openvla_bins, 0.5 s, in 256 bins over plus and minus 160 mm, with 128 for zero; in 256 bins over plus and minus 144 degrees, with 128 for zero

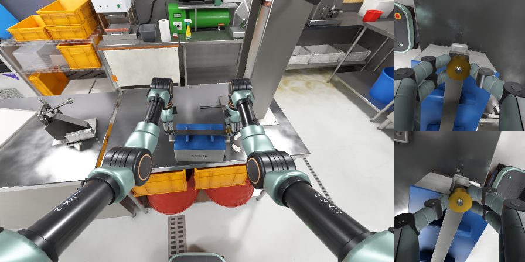R 157 -7 784, 0 65 76, 34 71 -61, 22, tips 0 -20 145, 12 18 146, -12 20 146. L -128 -9 786, 0 65 76, -10 -75 65, 22, tips 0 20 146, 12 -19 147, -12 -18 146. Base. Head 0 49. Camera 753, 0 -65 -76

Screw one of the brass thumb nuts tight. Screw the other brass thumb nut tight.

128 128 128 128 128 128 59 128 118 131 128 136 130 128 137 131 128 128 128 128 128 128 59 128 139 131 128 115 131 128 120 130 128 128 128 128 128
